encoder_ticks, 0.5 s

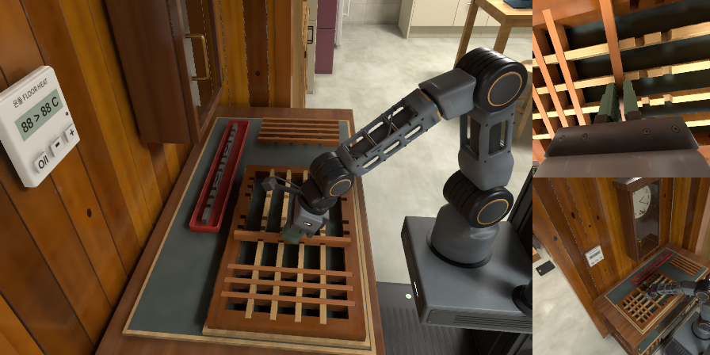R joints -20 8 117 -15 32 31, 492 129 845, 43 0 -91, 0 -100 0, 11. Torso joints 308. Camera 455 761 1488, 11 -79 -61, -99 -12 -3
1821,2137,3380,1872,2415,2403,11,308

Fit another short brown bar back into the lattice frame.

1822,2168,3394,1854,2376,2423,0,308
